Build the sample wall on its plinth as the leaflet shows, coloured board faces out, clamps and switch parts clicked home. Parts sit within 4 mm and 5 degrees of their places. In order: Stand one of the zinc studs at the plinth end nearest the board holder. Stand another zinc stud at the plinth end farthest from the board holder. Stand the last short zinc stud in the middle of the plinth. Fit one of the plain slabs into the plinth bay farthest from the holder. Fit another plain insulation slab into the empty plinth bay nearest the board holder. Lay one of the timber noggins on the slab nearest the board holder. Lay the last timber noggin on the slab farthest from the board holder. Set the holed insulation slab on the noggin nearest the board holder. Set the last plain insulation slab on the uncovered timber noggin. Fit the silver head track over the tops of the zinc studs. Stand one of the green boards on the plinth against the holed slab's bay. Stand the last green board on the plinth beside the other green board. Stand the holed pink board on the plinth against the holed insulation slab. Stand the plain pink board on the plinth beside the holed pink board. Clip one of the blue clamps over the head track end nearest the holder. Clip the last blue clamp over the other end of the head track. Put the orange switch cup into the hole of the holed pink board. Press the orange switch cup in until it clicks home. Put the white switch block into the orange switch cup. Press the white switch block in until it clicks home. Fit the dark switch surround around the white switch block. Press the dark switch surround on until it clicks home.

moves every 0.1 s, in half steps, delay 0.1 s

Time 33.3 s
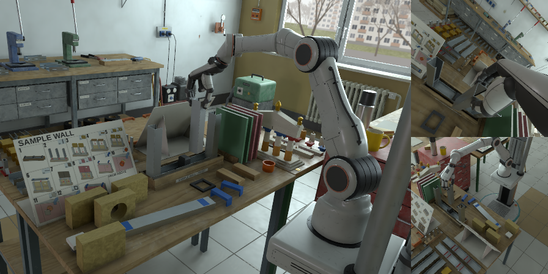C521 R498605614500600498425502566043t521533676i534597678m509597678r485561579l469560572e582531508

R453522518504508501500
R475512509
hold
R502498500
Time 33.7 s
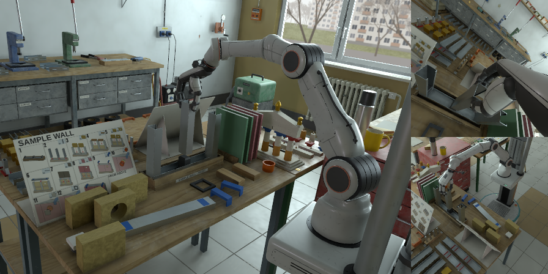C521 R489609617500600499429501570043t521533676i534597678m509597678r485561579l469560572e575537512

hold
hold
hold
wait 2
R502508498500502500500
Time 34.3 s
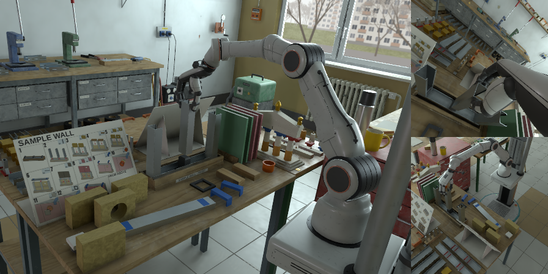C521 R489609617500600500429500570043t521533676i534597678m509597678r485561579l469560572e575537512

R502518498
R500520498500502500500
R500518498
R502516498
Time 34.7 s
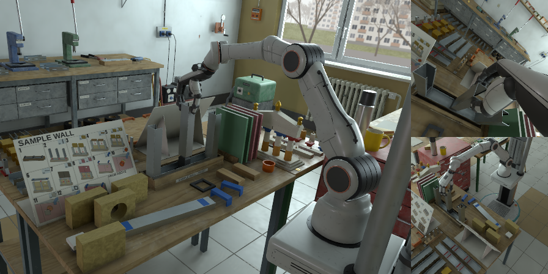C521 R489613617500600499430500571043t521533676i534597678m509597678r485561579l469560572e575537512

R502518500
R502524500
R502530498
R502538498
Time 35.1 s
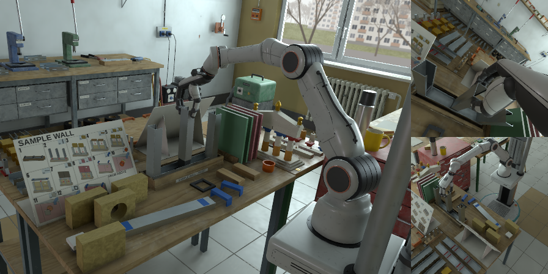C521 R489618617500600499430500571043t521533676i534597678m509597678r485561579l469560572e574538513

R502544498
R502542498
R502530498
R502514498
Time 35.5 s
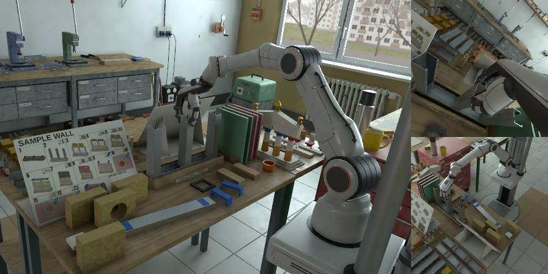C521 R489627617500600499430500571043t521533676i534597678m509597678r485561579l469560572e573539514

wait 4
Rt501519496i499490498m500491497
Rt499500500i500499500m500499500
Rt500499500i500501500m500501500
R502500498t500499500i500502500m500502500
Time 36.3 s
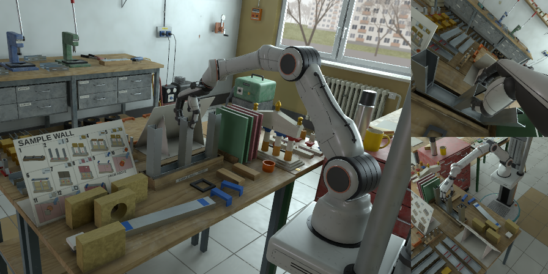C521 R489629617500600500430500571044t521532676i534597678m509597678r485561579l469560572e573540514

Rt500499500i500503500m500502500
Rt500498500i500503500m500503500
Rt501493500i500509500m500509500r500498505l501497503
Rt501492500i500509500m500510500l500498504
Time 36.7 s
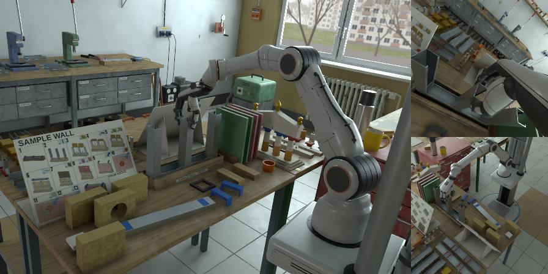C521 R489630617500600500430500571050t521529676i534600678m509600678r485561579l469560572e573540514

Rt501495500i500507500r500497510l501497508
Rt500499500r500500506l501499505
Rr500500505
Rr500500503l501500502
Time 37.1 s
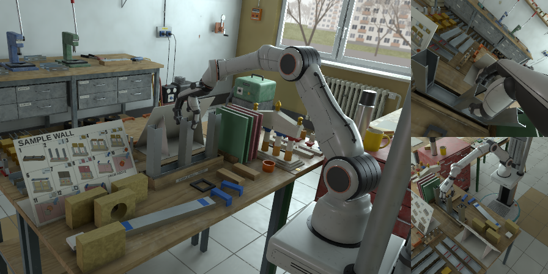C521 R489630617500600500430500571065t521523676i534609678m509610678r485558589l469556580e573540514

Rr500500503l500500502
Rr500500503l500500502
Rr500499502l500500502
Rl501500502
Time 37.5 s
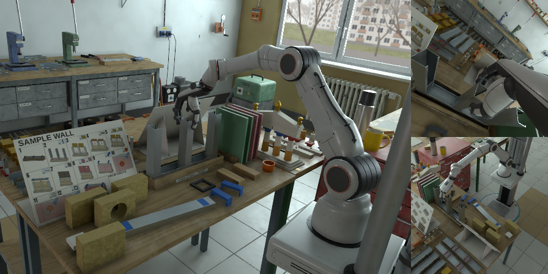C521 R489630617500600500430500571065t521523676i534609678m509610678r486558593l469556582e573540514

Rr500499501
R502480500t500502500i500498500m500498500l501499501
R502450500t500508499i499496499m500496499r500500498l501500499
R496424489t500503500i500498500m500498500r501500500l500499501
R482418471t500499500i500501500r500500501l500500501
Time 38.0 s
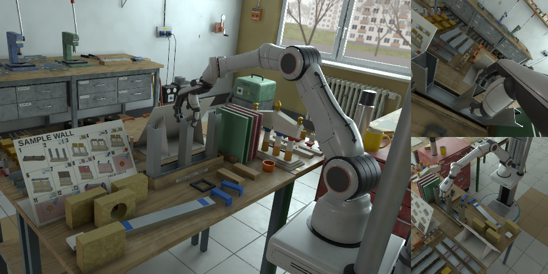C521 R489625617500600500430500571061t521526676i534607678m509608678r486557593l470556584e574539513

R465430450m500501500r500500501
R451454433m500501500
R442478418500498500500
R439492417
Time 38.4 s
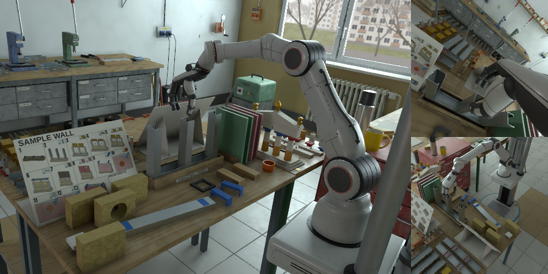C521 R482611607499600500430500571062t521525676i534608678m509608678r486557594l469556585e573534507

R439498417
R441504416498498500500
R442508418
R441512416
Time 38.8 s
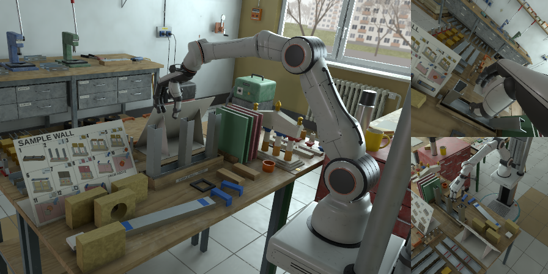C521 R468610589499600500429500571062t521525676i534608678m509608678r486557594l469556585e571531499

R439512415500498500500
R442514418
R442518418
R442520420
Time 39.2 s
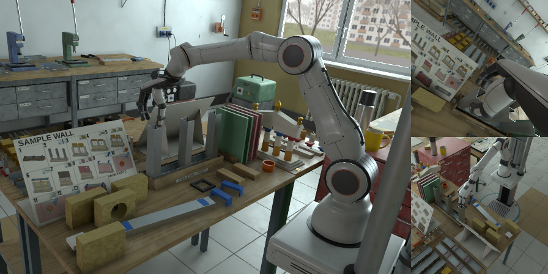C521 R455613571500600500429500570062t521525676i534608678m509608678r486557594l469556585e566531492

R442520420498498500500
R442522418
R443526422
R442528420500498502500
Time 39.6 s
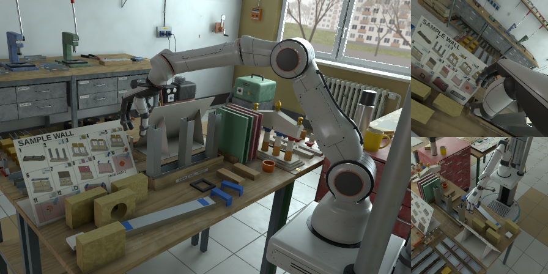C521 R442619553500600499428501570062t521525676i534608678m509608678r486557594l469556585e560533488

R443532422
R445534424500498500500
R447542425
R448546427
